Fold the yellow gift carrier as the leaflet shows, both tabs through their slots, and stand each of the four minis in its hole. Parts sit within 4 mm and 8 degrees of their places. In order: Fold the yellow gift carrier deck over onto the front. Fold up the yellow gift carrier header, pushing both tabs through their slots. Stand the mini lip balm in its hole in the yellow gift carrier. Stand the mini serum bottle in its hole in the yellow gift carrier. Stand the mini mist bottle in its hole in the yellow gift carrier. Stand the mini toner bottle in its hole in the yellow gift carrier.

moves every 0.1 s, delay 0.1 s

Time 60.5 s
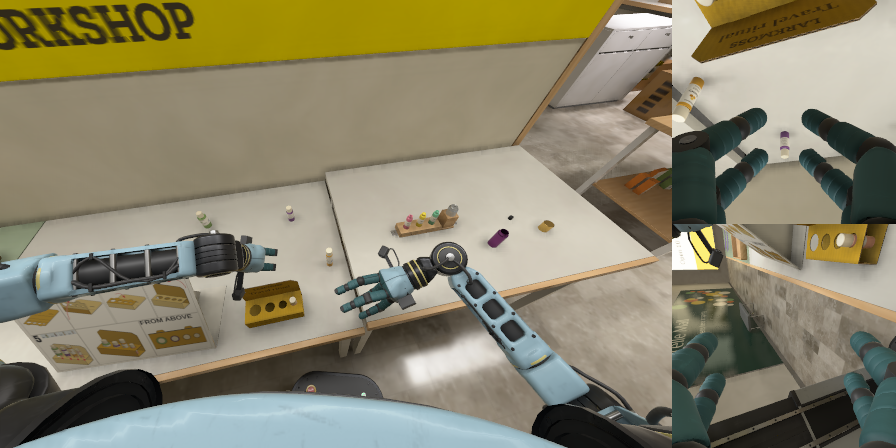C552 R512629293413541472539591513099t519442631i519558631m481558631r481442631e597612242 L451638326503589545400500506025t518521631i519479631m481479631r481521631e383568270

B485533431
B484535427
B484536425
B484535426
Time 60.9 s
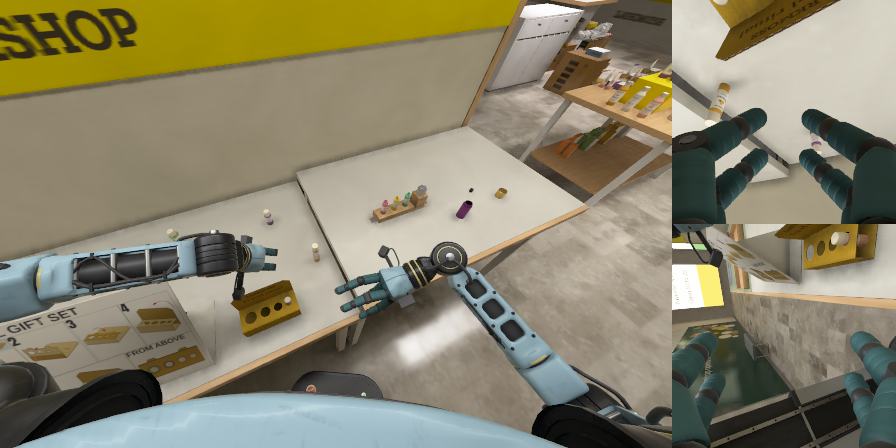C552 R512629294413541472539591513099t519442631i519558631m481558631r481442631e597612243 L451639327503589545400500506025t518521631i519479631m481479631r481521631e383568270

B485533430
B486529437
B488525447
B491519459
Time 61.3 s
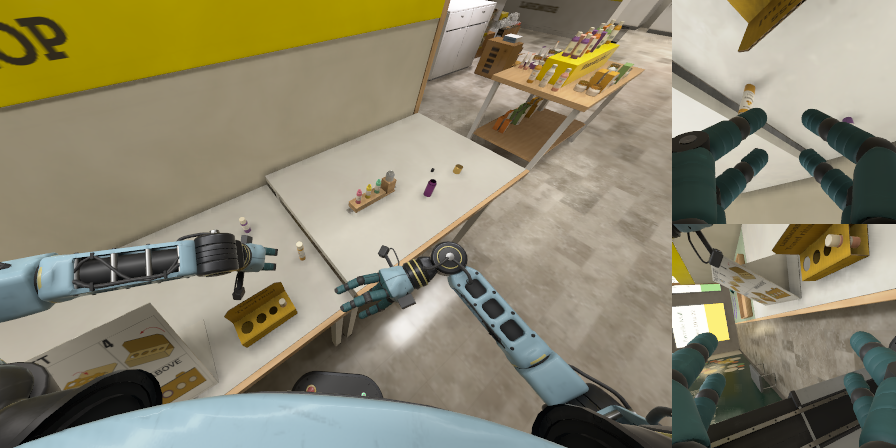C552 R513629294413541472539591513099t519442631i519558631m481558631r481442631e598612243 L451639327503589545400500506025t518521631i519479631m481479631r481521631e384568271

B494513472
B497506486
hold
hold
